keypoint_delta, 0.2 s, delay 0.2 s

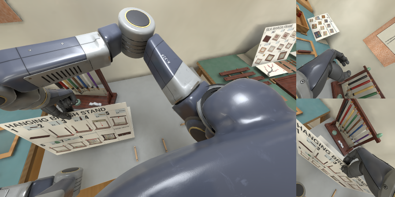R -294 344 147, 10 97 -24, -34 26 90, 0, tips 16 39 123, 22 53 124, 7 51 125, -10 43 56, -22 42 50. L -638 336 108, 17 3 99, 99 -3 -17, 22, tips 15 -29 124, 24 -65 125, 6 -65 125, -10 -41 66, -21 -39 60. Base. Head -30 57. Camera 675, 0 84 54, 100 0 0

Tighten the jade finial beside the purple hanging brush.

R485522489498500499498500499t500514495i499494498m499492496r500499500l501499500 L500500501506500498497500500t500500500i500500500m500500500r500500500l500500500 B500500500
